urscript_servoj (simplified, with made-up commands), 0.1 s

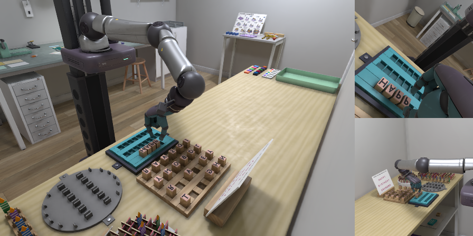R joints -14 91 -74 45 55 107 140, 584 -125 77, -2 -1 -100, -99 -14 2, 14, tips 15 26 124, 15 68 126, 6 43 70, -10 40 63, -21 39 58. Torso joints 748. Camera 1024 -537 503, -55 66 -51, 76 65 2
servoj([-0.2360, 1.5880, -1.2881, 0.7880, 0.9609, 1.8729, 2.4455])
rq_move(216)
set_thumb([0.015, 0.026, 0.124])
set_index([0.015, 0.068, 0.126])
set_middle([0.006, 0.043, 0.070])
set_ring([-0.010, 0.040, 0.063])
set_little([-0.021, 0.039, 0.058])
set_torso([0.748])

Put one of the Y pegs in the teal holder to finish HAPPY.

servoj([-0.2851, 1.5956, -1.3148, 0.8214, 0.8698, 1.7500, 2.1870])
set_index([0.015, 0.067, 0.126])
set_middle([0.006, 0.043, 0.072])
set_ring([-0.010, 0.040, 0.065])
set_little([-0.021, 0.039, 0.060])
